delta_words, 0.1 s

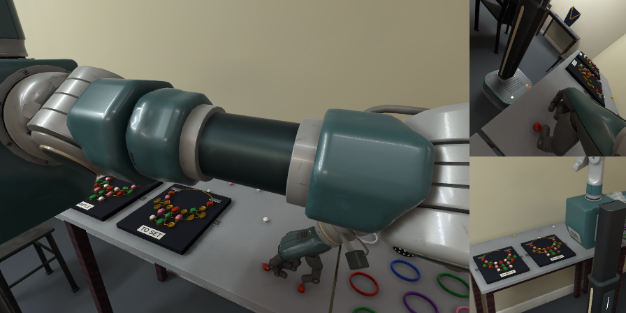R 122 472 391, -1 100 1, -97 -1 25, 17, tips 17 24 106, 17 69 108, 7 44 74, -10 40 66, -22 39 60. Base. Camera 491, -1 39 92, 100 3 0

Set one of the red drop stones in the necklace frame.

R right 14 down 7 near 9 tipright 1t500500500i500500500m500500500r500500500l500500500 B500500500
